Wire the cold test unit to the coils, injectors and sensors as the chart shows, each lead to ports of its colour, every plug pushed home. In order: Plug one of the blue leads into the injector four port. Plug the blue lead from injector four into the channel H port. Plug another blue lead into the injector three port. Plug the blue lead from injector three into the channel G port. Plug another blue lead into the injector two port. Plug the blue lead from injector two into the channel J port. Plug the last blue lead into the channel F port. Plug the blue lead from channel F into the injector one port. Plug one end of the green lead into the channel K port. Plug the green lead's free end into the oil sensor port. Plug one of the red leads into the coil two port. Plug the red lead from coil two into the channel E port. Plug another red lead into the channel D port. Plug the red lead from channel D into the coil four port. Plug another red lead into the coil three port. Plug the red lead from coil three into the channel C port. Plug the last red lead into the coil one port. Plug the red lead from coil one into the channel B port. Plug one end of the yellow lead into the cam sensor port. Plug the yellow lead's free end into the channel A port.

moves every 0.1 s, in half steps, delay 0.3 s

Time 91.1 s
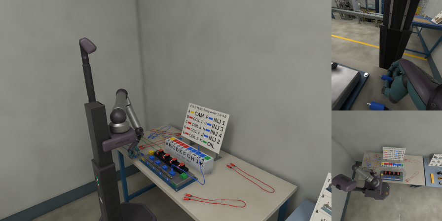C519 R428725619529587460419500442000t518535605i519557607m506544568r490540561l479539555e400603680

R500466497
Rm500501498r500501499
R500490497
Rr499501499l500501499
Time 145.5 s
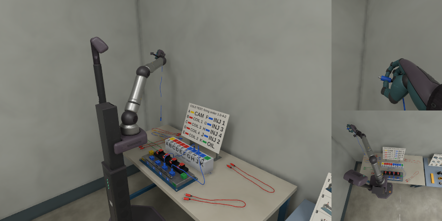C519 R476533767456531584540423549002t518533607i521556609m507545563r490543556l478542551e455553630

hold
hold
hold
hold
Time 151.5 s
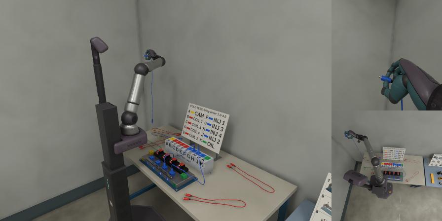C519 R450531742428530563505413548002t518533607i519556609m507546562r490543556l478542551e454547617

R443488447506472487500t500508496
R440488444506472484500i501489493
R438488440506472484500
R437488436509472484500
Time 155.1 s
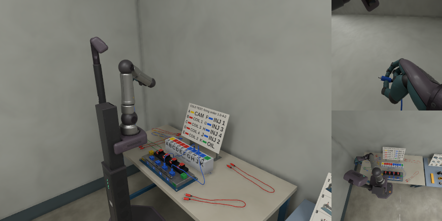C519 R409572671410535525466406511002t517534607i520556609m507546562r490543556l478542551e432538589

R505538480498512496500
R507540480500510494500
R509542481500508494500
R510544485497506495500
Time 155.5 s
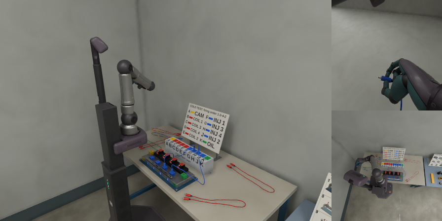C519 R409578669412537531466407513002t517533607i520556609m507546562r490543556l478542551e431538587

R514548491491504495500
R512542495490502496500
R508528497
R504512498497500497500
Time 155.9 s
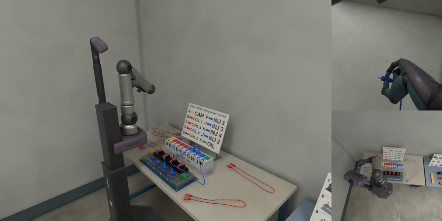C519 R410585667415540535464408516002t517534607i520556609m507546562r490543556l478542551e431538587

hold
hold
hold
hold
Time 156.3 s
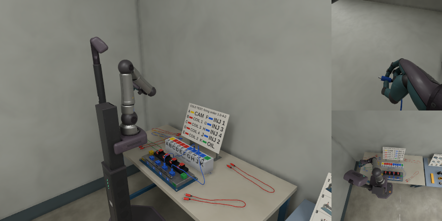C519 R412589667416542534463409520002t517534607i520556609m507546562r490543556l478542551e433538589

hold
R501500499
hold
hold
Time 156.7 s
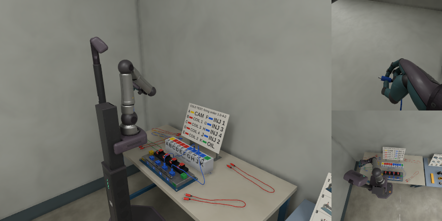C519 R412589667416543534462410520002t517534607i520556609m507546562r490543556l478542551e433538589

hold
R506524511484500499500
R513550525469500499500
R519576541453500501500
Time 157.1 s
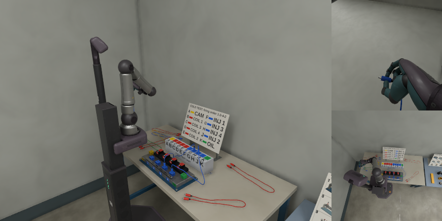C519 R412590667416543534462410520002t517534607i520556609m507546562r490543556l478542551e433538589

R521590551443498500500
R523596553438500504500t502509495i501488493
R523600550437500505500t502511494i501486492m500499501
R522602544435502507500t503513492i503485490
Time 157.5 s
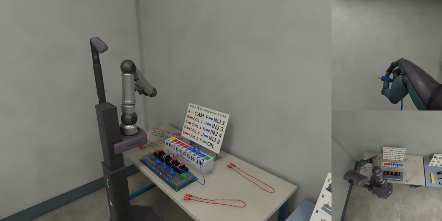C519 R414598671416547526462414535002t517534607i520556609m507546562r490543556l478542551e440539597

R525604538437504508500t503515491i504483488
R526604528437504511500t502517490i504481487
R528604520439506515500t502518489i505480486
R529604507442506518500
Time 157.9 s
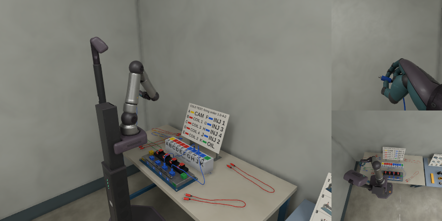C519 R417614679414551508465430563002t518534606i518556609m507545563r490543556l478542551e451543610

R532604497443506519500
R533602484443504522500t502516491i504482488
R537598474446506524500t502517490i505481487
R540594461448506526500t501516491i504482488m500501499
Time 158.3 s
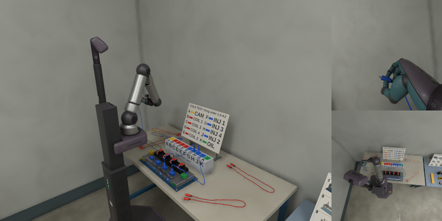C519 R422631682410543494472453584001t518534606i518556609m507545563r490543556l478542551e461551622

R545588452449506527500t501513493i503484490
R550578440449508527500t501509495i503487492
R556568434452510527500t501508496i502489493
R563556430453514525500
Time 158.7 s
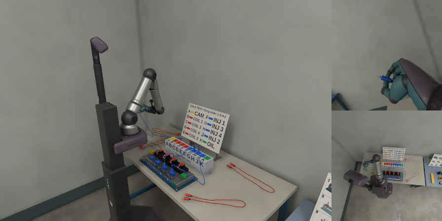C519 R428646678405527486480477595002t518534606i519556609m507545562r490543556l478542551e471562631

R568544427456516522500
R577528426458520517500
R582514426460526512500
R588496431465532506500t500508496
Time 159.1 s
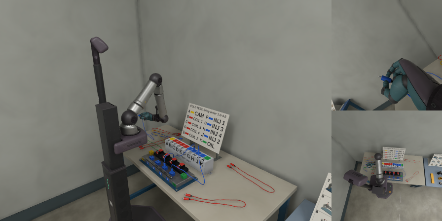C519 R437656668401509487487501599002t518534606i518556609m507546562r490543556l478542551e481570632

R593482438469536499500t501510495i503487492
R595468445473538492500t501512494i503485491m500499501
R596460452476540484500t501510495i503487492
R595452459483542477500t501512494i503485491
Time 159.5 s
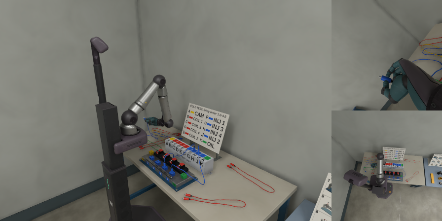C519 R450658658400501502502522598002t518534607i518556609m507546562r490543556l478542551e484568625

R594448466487542470500t501510495i503487492
R590444471492538461500t501509495m500501499
R586446475495534455500t501508496i503488493
R582450477500528449500
